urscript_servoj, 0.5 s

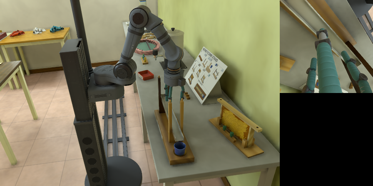R joints 42 -21 14 133 -3 41 52, 417 -174 180, -1 8 -100, -100 -1 0, 80. Torso joints 783. Base. Camera 169 -1244 865, 6 87 -49, 99 -10 -7
servoj([0.7293, -0.3624, 0.2445, 2.3220, -0.0570, 0.7139, 0.8992])
rq_move(96)
set_torso([0.783])
set_base([0.000, 0.000, 0.0000])

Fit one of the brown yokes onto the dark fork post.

servoj([0.4853, -0.3830, 0.4313, 2.1627, -0.0649, 0.6451, 1.1991])
rq_move(150)
set_base([0.000, 0.000, -0.0001])
